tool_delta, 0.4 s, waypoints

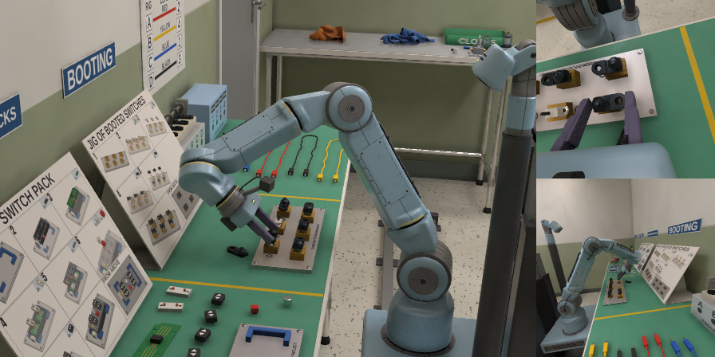R 15 673 1426, 72 68 -12, -16 0 -99, 48. Base. Camera 730, 1 36 93, 100 -2 0

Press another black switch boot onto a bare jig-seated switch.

R493501507500500500491
